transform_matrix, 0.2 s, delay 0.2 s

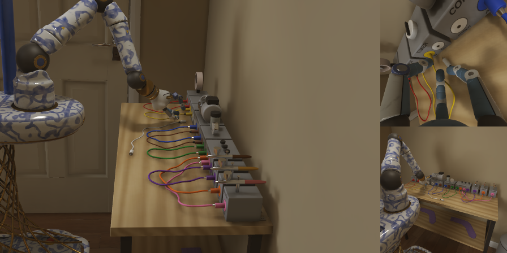R 607 185 46, 69 31 -65, -60 -25 -76, 21, tips 0 -32 146, 5 13 145, -9 -3 144. Base. Camera 421 -1585 660, 13 93 -35, 99 -11 6
matrix: 0.397 -0.600 0.694 0.607 -0.918 -0.251 0.309 0.185 -0.011 -0.760 -0.650 0.046; gripper: 0.021; thumb: 0.000 -0.032 0.146; index: 0.005 0.013 0.145; middle: -0.009 -0.003 0.144
base: 0.000 0.000 0.000

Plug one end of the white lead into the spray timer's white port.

matrix: 0.397 -0.600 0.694 0.607 -0.918 -0.250 0.309 0.185 -0.012 -0.760 -0.650 0.046; gripper: 0.022; index: 0.012 0.007 0.146; middle: -0.012 0.007 0.146
